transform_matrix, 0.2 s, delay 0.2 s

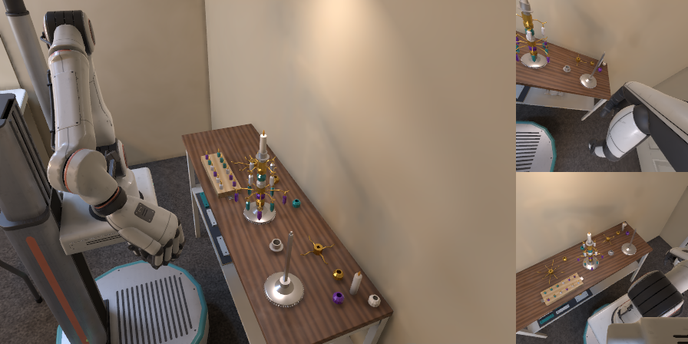R 156 -355 271, -9 12 -99, 90 -42 -14, 37, tips 21 25 177, 21 104 178, 9 62 105, -14 57 94, -30 55 85. Base. Camera 170 -952 945, 30 74 -60, 93 -36 3
matrix: 0.429 0.898 -0.094 0.156 0.901 -0.418 0.119 -0.355 0.067 -0.136 -0.988 0.271; gripper: 0.037; thumb: 0.021 0.025 0.177; index: 0.021 0.104 0.178; middle: 0.009 0.062 0.105; ring: -0.014 0.057 0.094; little: -0.030 0.055 0.085
base: 0.000 0.000 0.000

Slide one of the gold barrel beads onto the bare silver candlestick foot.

matrix: 0.623 0.779 -0.072 0.264 0.779 -0.609 0.150 -0.366 0.073 -0.149 -0.986 0.272; gripper: 0.023; thumb: 0.021 0.037 0.175; index: 0.022 0.092 0.176; middle: 0.010 0.062 0.105; ring: -0.014 0.057 0.092; little: -0.030 0.055 0.084
